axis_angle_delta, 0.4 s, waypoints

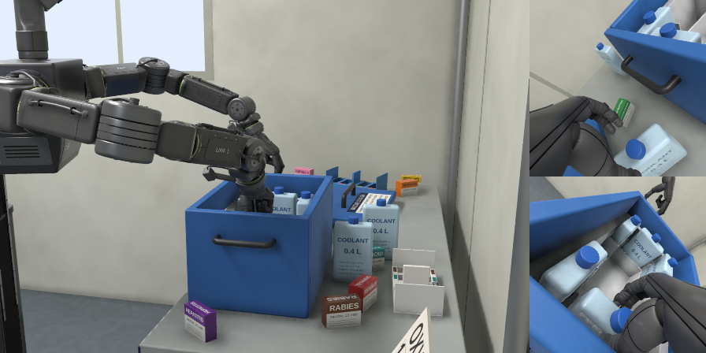R 524 -123 176, 2 -11 -99, 31 95 -10, 29, tips 13 18 104, 20 60 105, 6 60 105, -8 36 48, -18 34 43. L 587 323 194, -11 5 -99, -90 42 12, 54, tips 12 -6 105, 20 -72 105, 5 -72 105, -8 -34 55, -18 -33 50. Base. Camera 450 -1351 580, 8 97 -23, 100 -8 0

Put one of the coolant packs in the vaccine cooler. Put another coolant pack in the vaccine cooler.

right position: 0.0 0.0 1.8; gripper: 3.4; thumb: 0.0 -0.3 0.0; index: 0.0 0.3 0.0; middle: 0.0 0.3 0.0; ring: 0.0 -0.1 0.1; little: 0.0 0.0 0.0
left position: 0.1 -0.1 -4.9; rotation: 0.40 -0.66 -0.64 0.7; gripper: 4.5; thumb: 0.0 -0.4 0.0; index: 0.0 0.6 0.0; middle: 0.0 0.5 0.0; ring: 0.0 0.0 0.0; little: 0.0 0.0 0.0
base: 0.0 0.0 0.0
